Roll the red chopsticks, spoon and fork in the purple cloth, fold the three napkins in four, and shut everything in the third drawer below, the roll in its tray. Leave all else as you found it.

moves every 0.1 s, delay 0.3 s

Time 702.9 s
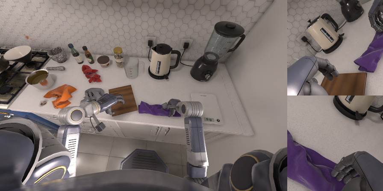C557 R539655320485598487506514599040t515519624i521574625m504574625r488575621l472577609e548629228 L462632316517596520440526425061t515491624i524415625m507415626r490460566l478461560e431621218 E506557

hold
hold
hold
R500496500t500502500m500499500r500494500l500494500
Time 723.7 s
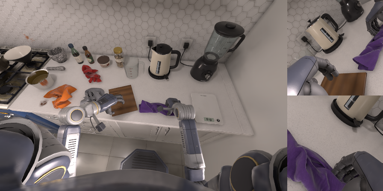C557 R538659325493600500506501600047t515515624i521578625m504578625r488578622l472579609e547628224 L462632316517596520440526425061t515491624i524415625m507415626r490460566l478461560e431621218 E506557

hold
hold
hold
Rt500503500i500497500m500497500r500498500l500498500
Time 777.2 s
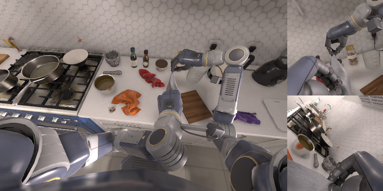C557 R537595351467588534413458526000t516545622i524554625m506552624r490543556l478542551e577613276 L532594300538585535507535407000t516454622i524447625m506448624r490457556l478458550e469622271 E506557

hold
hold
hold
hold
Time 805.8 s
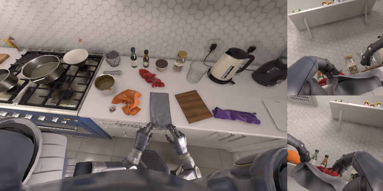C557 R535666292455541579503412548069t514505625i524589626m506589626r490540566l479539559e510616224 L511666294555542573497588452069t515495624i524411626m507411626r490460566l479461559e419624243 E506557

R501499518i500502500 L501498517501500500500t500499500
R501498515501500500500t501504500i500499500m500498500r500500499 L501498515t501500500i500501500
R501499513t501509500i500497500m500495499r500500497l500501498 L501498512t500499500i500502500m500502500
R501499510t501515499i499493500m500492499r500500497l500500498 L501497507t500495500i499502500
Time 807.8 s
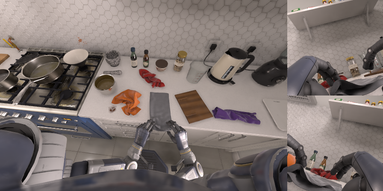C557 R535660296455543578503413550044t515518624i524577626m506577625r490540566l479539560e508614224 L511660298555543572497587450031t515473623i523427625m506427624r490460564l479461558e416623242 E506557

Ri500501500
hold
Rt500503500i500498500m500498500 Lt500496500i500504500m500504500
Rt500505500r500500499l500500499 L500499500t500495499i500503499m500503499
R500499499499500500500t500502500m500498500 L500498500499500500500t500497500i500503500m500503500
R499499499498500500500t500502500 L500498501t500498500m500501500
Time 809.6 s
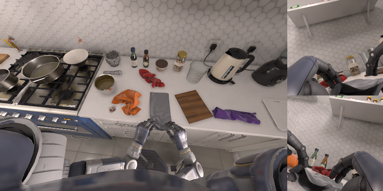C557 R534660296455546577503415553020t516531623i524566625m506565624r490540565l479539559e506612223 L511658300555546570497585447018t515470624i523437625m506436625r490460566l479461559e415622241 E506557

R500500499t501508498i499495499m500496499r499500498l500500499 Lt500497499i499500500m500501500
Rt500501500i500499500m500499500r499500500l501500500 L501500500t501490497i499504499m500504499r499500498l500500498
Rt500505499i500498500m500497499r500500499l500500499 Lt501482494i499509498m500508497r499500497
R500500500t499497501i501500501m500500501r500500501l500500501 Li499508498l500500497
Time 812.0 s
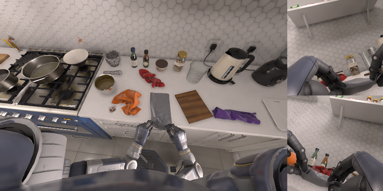C557 R534661295455546577503415553000t516543622i523555624m506554624r490540558l479540553e506613223 L511659299555545570497585447000t515456622i523444625m506445624r489457556l478458551e415622241 E506557

R501498499498500501500r500501499 L501498498498500501500
R501495497496500501500m500492497r500501499 L500496497496500501500
R500492495494500500500 L500493495494500500500
R500489493491500501500 L500490493491500500500
R500486492490500501500i499491497m499492496r500501500e484486500 L499488492489500501500
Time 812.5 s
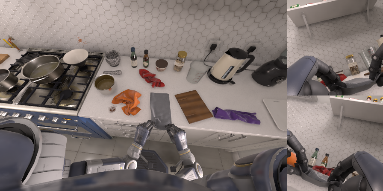C557 R534660295455546576503416554000t516543622i523555624m506554624r490542556l478542551e506612223 L511659299555547570497584446000t515456622i523444625m506445624r489457556l478458551e415622241 E506557

R500485492489500501500e484485502 L499487491489500501500
R500485492488500501500t502516493e485485500 L500487491489500501500
R500485492488500501500e486485502 L500487491488500501500
R501485491488500501500e487486502 L500486491488500501500
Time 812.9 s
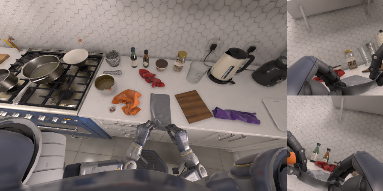C557 R534656292454555570504423564000t516542623i523555624m507554624r490543556l478542551e501608222 L511655297554555563496577436000t515456622i523444625m506445624r489457556l478458551e411619239 E506557

R501485490488500501500 L500485490488500501500
R500485490488500501500 L500485490487500501500
R499484490487500501500e489485503 L500484490487500501500
R499484490487500501500e489486505 L500484490487500501500i498509497
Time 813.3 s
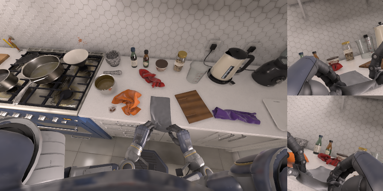C557 R534649288453568557505438578000t516542623i524554624m506554624r490543556l478542551e494600222 L511649292553568551495562422000t515456622i523444625m506445624r489457556l478458551e406616234 E506557

R500485490487500501500e492488501 L500485490487500501500
R500486490488500501500e494490498 L500485490488500500500t502486494
R500486491489500501500e495491498 L500486491489500500500m500507496
R500489493491500501500e496494501 L500490493491500501500
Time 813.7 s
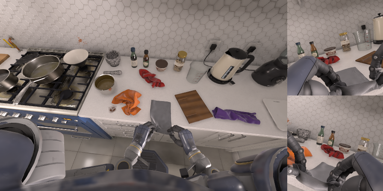C557 R533644284453576545506452588000t516542623i524554624m506554624r490543556l478542551e490595223 L511644288552576538494548412000t515456622i523444625m506445624r489457556l478458551e405614231 E506557

R501493495494499500500e497498506 L501493495494501501500
R501497498 L500497497
hold
hold
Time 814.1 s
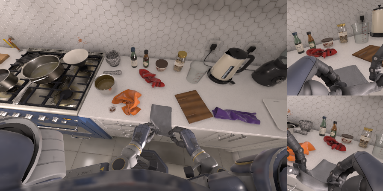C557 R533638279452582531507468595000t516542622i524554624m506554624r490543556l478542551e488591223 L510638283551582524494532405000t515456622i523444625m507445624r489457556l478458551e406614230 E506557

L501500500
hold
R500499498499501501500 L500499499499499500500
R500498498498501501500 L500498498498499500500
R500497498496500500500 L499496497496500500500
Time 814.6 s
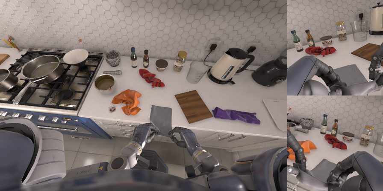C557 R533638279452582530506469595000t516542622i524554624m506554624r490543556l478542551e488591224 L510638283551583523493531405000t515456622i523444625m507445624r489457556l478458551e406614230 E506557

R500495499495500500500 L499495497495500500500
R501492505493500501500 L500492504492499500500
R502491513490500501500 L501490513490499501500
R503489520488499501500 L501489522489500501500
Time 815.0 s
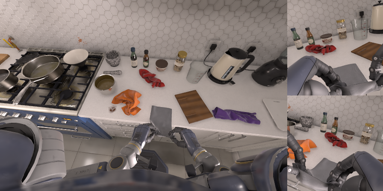C557 R533637278451583526507474596000t516542622i524554624m506554624r490543556l478542551e487590223 L510637282551584520494526404000t515456622i523444625m507445624r489457556l478458551e406614230 E506557

R504489524488500501500e517527503 L502489526488501501500
R504491527488501500500e522532508 L504492528488501501500
R505495530488502501500 L505495529488501501500
R505499532488502501500 L504499531488502501500
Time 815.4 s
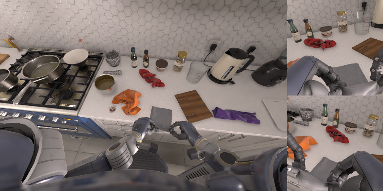C557 R534632286450586511506491599000t516543622i524554625m506554624r490543556l478542551e492598223 L510632290550586505494509401000t516456622i523444625m507445624r489457556l478458551e416620231 E506557

R506502532488502501500 L505502532488503501500
R505508531489503501500e541532521 L505508531488503501500
R505514529490503502500e537524520 L504513529489502501500
R504518528490502502500e539520515 L503519527490502501500
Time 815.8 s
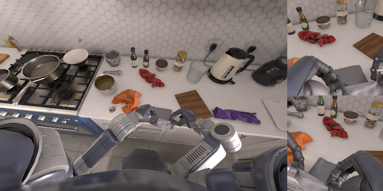C557 R535631297449586498508507599000t516543622i524554625m506554624r490543556l478542551e503611227 L511631301549587490492493401000t516456622i523444625m507445624r489457556l478458551e430626235 E506557

R504521526491502501500e550520507 L503522525490502501500
R503519519493502501500e549517500 L502519519492501501500
R502514512496502501500e544512497 L502515512495501501500
R501511510497501501500e551508493 L501512509496501500500
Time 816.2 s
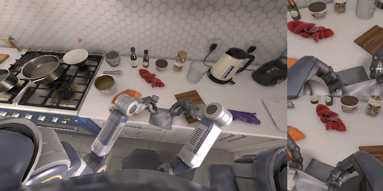C557 R537638309448584485511524596000t516543622i524554625m506554624r490543556l478542551e522623235 L513638313547584474488477403000t516456622i523444625m507445624r489457556l478458551e445629245 E506557

R500512509497501501500e572504491 L500512509496500500500
R501517510495501502500e574498497 L501516510495500501500
R501519512494501503500e552495507 L502520511494501501500
R501514512495501502500 L501517510495501501500
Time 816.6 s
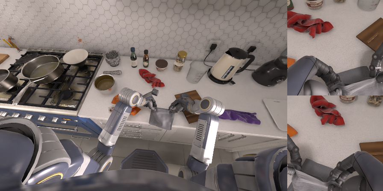C557 R538645315447582479513532594000t516543622i524555625m506554624r490543556l478542551e544629233 L514644319546582465487468406000t516456622i523444625m507445624r489457556l478458551e451629250 E506557

R499509508497501501500 L499512507497500501500
R498504503 L498505502
L498501499500500500500
hold
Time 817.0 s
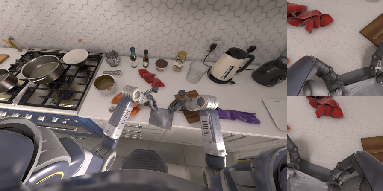C557 R539652319446579472514541590000t516543622i524555625m506554624r490543556l478542551e567627235 L515652323544579458486460409000t516455622i523444625m507445624r489457556l478458551e454629254 E506557

hold
hold
R499501501 L499501501
R499502502 L499502502
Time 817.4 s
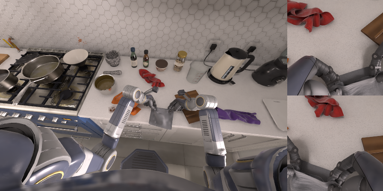C557 R539653319445579473514541590000t516543622i524555625m506554624r490543556l478542551e569627236 L515653323544579458486460410000t516455622i523444625m507445624r489457556l478458551e455629255 E506557

R500503502 L499504502
R500505503501500500500t501516494 L499505502
R500504503503500500500t501511496i498494498m500495497r500499502l500499501 L499504502502500500500t501491497i499507497m499505498r500500502l500501501
R500503503505500499500t500499500i499501500m500502500r500496504l500499503 L499502503505500500500t500503501i500501499m499499500r500501504l501503503
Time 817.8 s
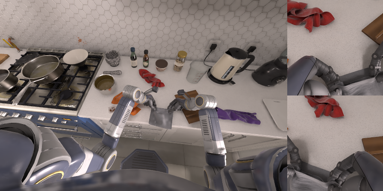C557 R539654320445579473514541590000t516543622i524554625m506554624r490543556l478542551e569627236 L515654324544579458487460410000t516455622i523444625m507445624r489457556l478458551e455629255 E506557

R500501502508500498500t499492502i499505501m500506501r500498508l501497506 L499500502508500500500t499510502i500497500m500495501r501503507l501502505
R499499501510500497500t499490502m500506501r500499507l501498507 L499499501510500499500t499512502i500496500m500494501r500502507
R499497502511500497500t499488501i500507500m500508500 L499498501511501499500t499513502i500493501m500493501r500501505l500500503
R499497503511500497500t500495500i500503500m500502500r500500502e428498502 L500498501511501500500t500506501i500496500m500497500
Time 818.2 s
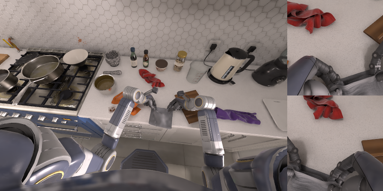C557 R539656322446581477514536592000t516542623i524556625m506555624r490540559l478540553e567628235 L514655326544581462487464408000t516457622i524443625m506444624r490458559l478460553e454629254 E506557

R498498503510499497500t500495500i500505500m500505500r500500501 L500499503511500500500t500505500i500496500m500496500r500500502l500500502
R499500502509499496500r500500501 L501500504511500500500t500502500
R501501504509500496500t500496500i500504500m500504500 L502500505510500500500t500503500i500496500m500496500l501500502
R501501507508500496500 L502500507508500501500t500503500m500497500
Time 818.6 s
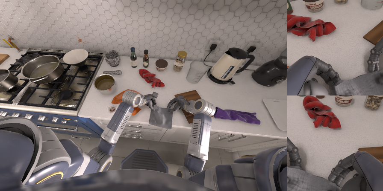C557 R540655324449586490515520597016t515531624i523562625m506562625r490540565l479539559e542629233 L515655327544586475486479403017t515470625i523437625m506438625r490460565l478460557e451629250 E506557

R501501509507500496500t500497500i500503500m500503500 L502501509507500502500t500503500i500497500m500497500
R502500509506500497500t500497500 L502501509507500502500t500503500i500498500
R502494509505499497500e507502502 L501495509506501502500
R502487509504497497500i500501500m500501500e520505503 L500487508504502502500i500499500m500499500
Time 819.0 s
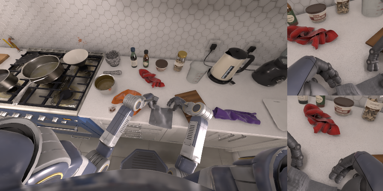C557 R540656327455589501515507599024t515527624i523566626m506566625r490540566l479539559e531626232 L515655331543589487486492401025t515473624i524433625m506433625r490460566l479461559e448629248 E506557

R503482508502497497500e536508503 L499482508503502502500m500499500
R503481506501497497500 L499481506501502502500
R503483503500497498500e582502500 L499481505501502502500
R503483503499497499500e578495505 L499482504
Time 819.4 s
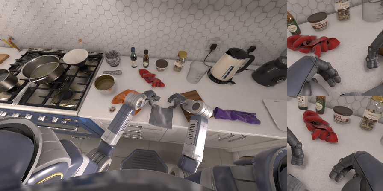C557 R541652332459591506513500599029t515525624i523568626m506569625r490540566l479539559e535627232 L516652335540591493484499401029t515475624i524431625m506431625r490460566l479461559e450629249 E506557

R502481504500497499500e555492513 L499482504500502502500
R501486504501498499500e530494511 L498487503
R500493501e511497506 L498494501
Re502499502
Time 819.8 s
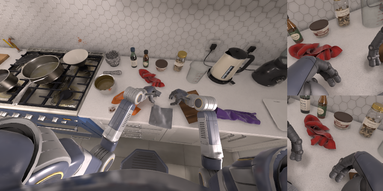C557 R542645334461592503508500600029t515525624i523569626m506569625r490540566l479539559e563628234 L515645338538592493481500402029t515475624i524431625m506431625r490460566l479461559e452629253 E506557

R499499498500500500500
R499500499
hold
hold
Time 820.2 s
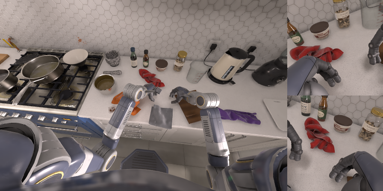C557 R543642335462592503507499600029t515525624i523569626m506569625r490540566l479539559e572627236 L515642338537593492480500402029t515475624i524431625m506431625r490460566l479461559e455629255 E506557

hold
L499499499
R499499498
L499499499
L499499499
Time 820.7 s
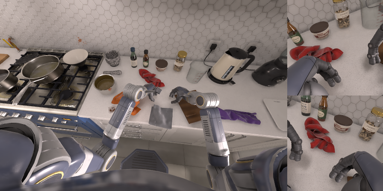C557 R543642335462592503507500600029t515525624i523569626m506569625r490540566l479539559e572627236 L515642338537593492480500402029t515475624i524431625m506431625r490460566l479461559e455629255 E506557

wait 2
R497498498500499499500t500499500i500501500m500501500 L495497498501500500500t500501500i500499500m500499500
R494496497501498499500t500498500i500502500m500502500 L490493497501500501500t500502500i500498500m500498500
R490493495502497498500 L482488496502501502500
R487491494502497497500t500498500i500502500m500502500 L475485496503501503500t501502500i500498500
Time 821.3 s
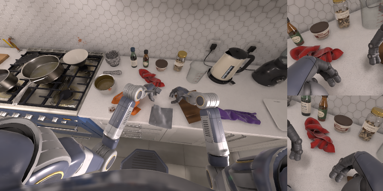C557 R543642335462593503507500600029t515525624i523569626m506569625r490540566l479539559e572627236 L514642338537593492480500402029t515475624i524431625m506431625r490460566l479461559e454629255 E506557

R484488492502496496500 L468481494504501503500i500499500m500499500
R482487491502495495500t500498500 L464477493504501503500i500499500m500499500
R481487492503495495500t500499500 L463477493504501504500t500501500
R481487492503495495500t500499500i500501500m500501500 L462479493504502504500i500499500m500499500
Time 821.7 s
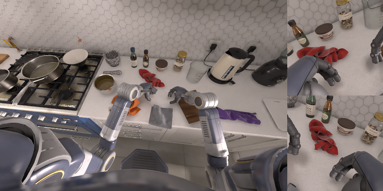C557 R539639333465594504503497600033t515523624i523571626m507571625r490540566l479539559e571627236 L507638337534594495479502402033t515477624i524429625m506429625r490460566l479461559e453629254 E506557

R482489491502495496500 L461483492504502504500t500501500
R484492492502495496500t500499500i500501500m500501500 L460488491503502503500t500501500i500499500m500499500
R485494492503496497500 L459493490502502503500t500501500
R486495492503496498500t500498500i500501500m500501500 L458496490502502502500t500502500i500499500m500499500
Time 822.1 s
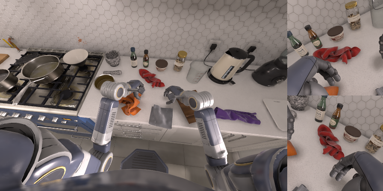C557 R532634330471596505495494600035t515522624i523572626m507572625r490540566l479539559e572627239 L491628335529596500477507403035t515478624i524428625m506428625r490460566l479461559e451629252 E506557

R486496491502496498500 L457499489502502502500
R487497492502497498500i500501500m500501500 L456500489502502502500i500499500m500499500
R487498492502497498500i500501500 L457500489502502502500m500499500
R487498492502497498500 L458499489502502502500
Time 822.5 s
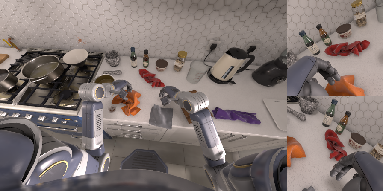C557 R525631327476597507488490599037t515521624i523573626m507573625r490540566l479539559e571627239 L473625331525597504474510404037t515479624i524427625m506427625r490460566l479461559e449629248 E506557

R488497493502497498500 L462500490502502502500
R490497494502497498500e501499501 L469500492502502502500
R493498495e501499500 L478500494
R497499496501499499500e500500499 L486500496500501501500
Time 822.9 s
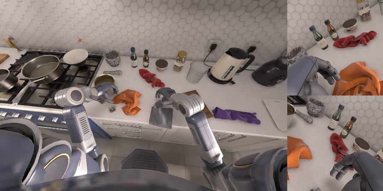C557 R520630324479597508483488598039t514520624i523574626m507574625r490540566l479539559e569627239 L455624327523597506471513405039t515480624i524426625m507426625r490460566l479461559e449629245 E506557

Re500501499 L493500498
R499500499
L501499499
hold
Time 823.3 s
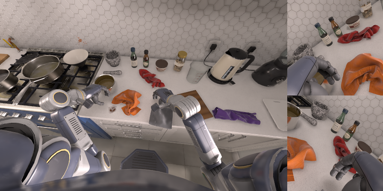C557 R517630323481598510480486597039t514520624i523574626m507574625r490540566l479539559e569627239 L444625325521597508469514406040t515480624i524426625m507426625r490460566l479461559e450629247 E506557

hold
hold
hold
hold
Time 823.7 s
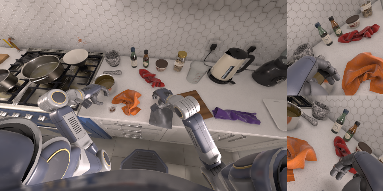C557 R516630323481598510480486597039t514520624i523574626m507574625r490540566l479539559e569627239 L444625325521597507468514406040t515480624i524426625m507426625r490460566l479461559e450629248 E506557

hold
B500504500
B500515500
B500529500
R495499499 L495501499 B500542500
B500550500
B500551500
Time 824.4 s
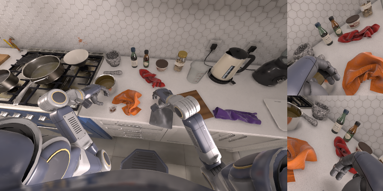C557 R516630323480597510480486597039t514520624i523574626m507574625r490540566l479539559e567627239 L443624325520598507468514406040t515480624i524426625m507426625r490460566l479461559e448629248 E506557

B500546500
B500535500
B500521500
hold
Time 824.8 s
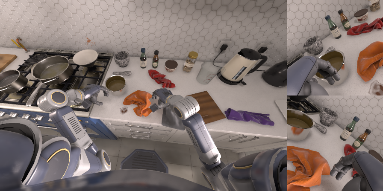C557 R516630322481598510480486597039t514520624i523574626m507574625r490540566l479539559e570627239 L444625325521597507469514406040t515480624i524426625m507426625r490460566l479461559e451629248 E506557

hold
hold
hold
R496500499500500500500
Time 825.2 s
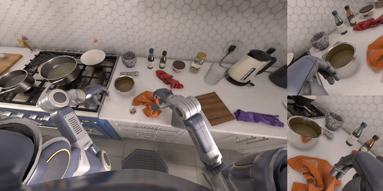C557 R518630323481598510480486597039t514520624i523574626m507574625r490540566l479539559e571627239 L445625325521597507468514406040t515480624i524426625m507426625r490460566l479461559e452629247 E506557

hold
hold
hold
hold
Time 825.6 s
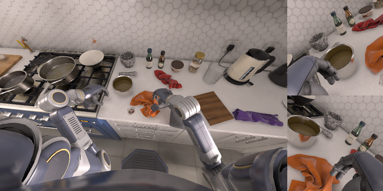C557 R516630323480598510480486597039t514520624i523574626m507574625r490540566l479539559e568627239 L444625325521598507468514406040t515480624i524426625m507426625r490460566l479461559e449629248 E506557

hold
R501501502499501500500 L502501499501500500500
R501502506497502500500 L505504499503501500500t500499500m500501500
R502503512495504500500 L510507498506502500500i500501500
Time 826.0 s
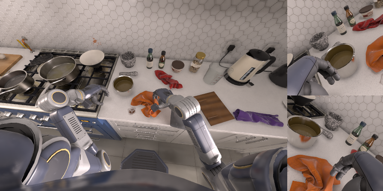C557 R516630323480598510480486597039t514520624i523574626m507574625r490540566l479539559e569627239 L444625325521597507468514406040t515480624i524426625m507426625r490460566l479461559e450629248 E506557

R504504519493506500500 L514510498508503501500i500501500
R506505525490508499500 L519513498510504501500t500495499i500502499m500503499r500500499
R506505529489509499500 L522515499512504500500t500499500i500500501m500501500
R505506531489510500500 L523516498513504500500t500496499i500502500m500502499
